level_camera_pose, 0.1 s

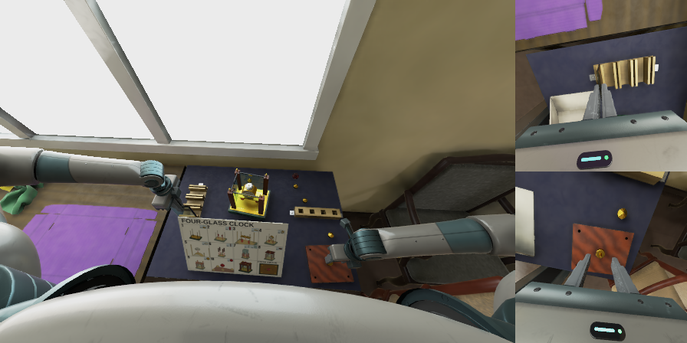R 311 770 117, 0 100 0, 100 0 3, 50. L -340 712 315, 0 100 0, 6 0 100, 5. Base. Camera 1637, 0 81 58, 100 0 0
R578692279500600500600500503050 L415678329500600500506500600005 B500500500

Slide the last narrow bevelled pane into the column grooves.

L415676329500600500506500600000
